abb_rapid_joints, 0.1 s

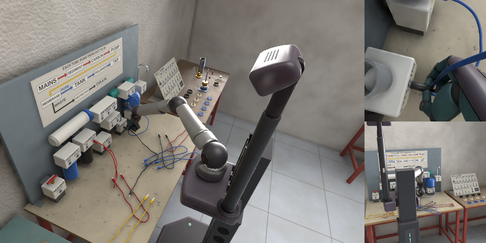R joints 40 85 27 45 137 -37 -80, 696 -330 50, 45 41 -80, -11 -86 -50, 0, tips 15 40 105, 18 57 108, 7 45 63, -10 42 56, -22 42 51. Torso joints 779. Base. Camera 44 754 1161, 19 -76 -62, -93 -35 14
MoveAbsJ [40.3,85.0,27.5,44.8,136.7,-36.5,-80.4], vmax, fine, tool0;
g_MoveTo 0.0;
Set_thumb [15.0,39.6,105.5];
Set_index [18.5,57.0,107.7];
Set_middle [6.6,45.2,62.6];
Set_ring [-10.4,42.4,55.9];
Set_little [-22.1,41.7,50.8];
Set_torso [778.5];
Set_base [0.0,0.0,0.0];

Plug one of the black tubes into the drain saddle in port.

MoveAbsJ [40.3,85.1,27.6,44.6,136.7,-36.8,-80.5], vmax, fine, tool0;
g_MoveTo 0.4;
Set_thumb [17.0,28.6,105.5];
Set_index [17.5,65.0,106.7];
Set_middle [6.6,43.2,72.6];
Set_ring [-10.4,40.4,61.9];
Set_little [-21.1,39.7,56.9];
Set_base [-0.1,0.0,0.0];
